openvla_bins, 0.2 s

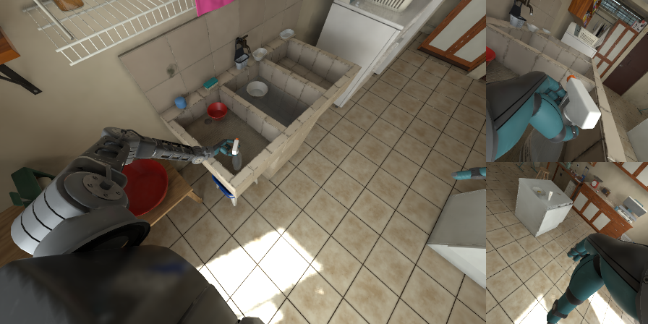R 471 49 301, -2 36 93, 90 41 -14, 96, tips 15 -12 123, 21 106 124, 4 106 125, -13 107 122. L -38 -65 924, 88 35 31, -22 89 -39, 40, tips 15 -21 124, 23 -76 125, 6 -77 125, -10 -43 55. Base. Head 45 66. Camera 1693, 0 -41 -91

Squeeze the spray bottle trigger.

128 128 128 128 128 128 255 128 128 128 128 128 128 128 128 128 128 128 128 128 129 128 128 128 128 65 128 128 128 128 128 128 128 128 128 128 128 128 128 128 128 128 128
